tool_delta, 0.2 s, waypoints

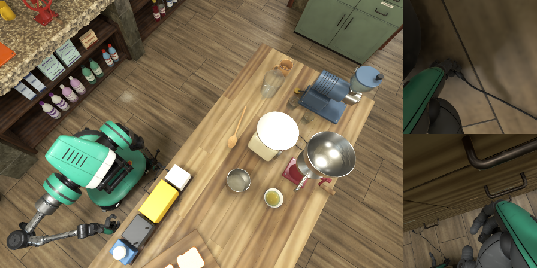R -489 1497 54, 34 59 73, 35 64 -69, 10, tips 17 29 106, 17 65 108, 7 44 74, -10 40 66, -21 39 59. L -334 2139 511, 69 65 -32, 63 -76 -18, 96, tips 15 36 106, 21 -129 107, 1 -129 109, -13 -131 104, -31 -125 83. Base. Camera 2203, 1 93 37, 100 -1 0

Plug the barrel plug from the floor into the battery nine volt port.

R500500500500500500500 L499501500498501502500t501501500i495499499m509495498r500500500l500500501 B500500500
